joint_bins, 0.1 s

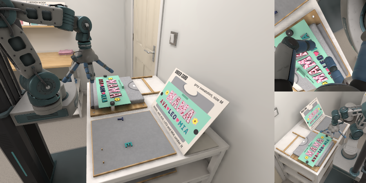R joints 82 -118 -20 128 2 71 -71, 271 -34 191, 1 0 -100, -26 97 -1, 36, tips 0 -27 158, 124 0 138, 0 28 157, -124 0 138. Torso joints 576. Base. Camera 307 -775 507, 26 83 -49, 96 -28 2

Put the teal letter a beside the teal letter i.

128 124 126 129 128 129 132 57 128 128 128 128 128 128 128 128 128 128 128 128 128 128 128 128
